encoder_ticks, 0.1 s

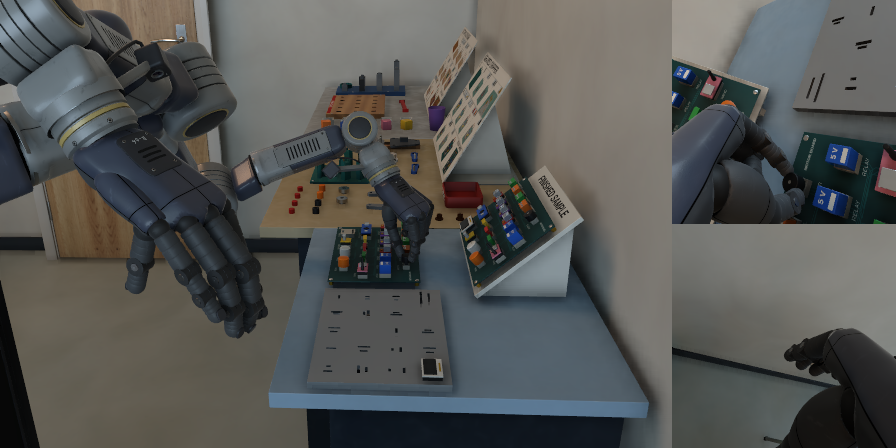R joints -46 100 52 127 -88 -97 -62, 369 -291 1099, 0 0 -100, 94 -34 0, 96, tips 15 -12 123, 21 106 124, 4 106 125, -13 107 122, -28 104 102. L joints 60 45 -46 75 62 -81 -55, 536 360 839, 8 1 -100, -73 68 -5, 4, tips 15 -33 124, 16 -60 125, 7 -45 63, -10 -43 56, -22 -41 51. Torso joints 541. Base. Camera 546 -759 1355, -11 92 -38, 99 11 -3
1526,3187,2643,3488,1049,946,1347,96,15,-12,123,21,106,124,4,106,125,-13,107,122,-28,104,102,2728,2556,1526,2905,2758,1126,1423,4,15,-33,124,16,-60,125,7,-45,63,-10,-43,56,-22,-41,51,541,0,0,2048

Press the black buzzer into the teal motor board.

1525,3186,2643,3487,1049,946,1348,96,15,-12,123,21,106,124,4,106,125,-13,107,122,-28,104,102,2728,2555,1526,2903,2757,1127,1421,0,18,-47,120,18,-48,121,7,-45,63,-11,-43,56,-21,-41,51,541,0,0,2048
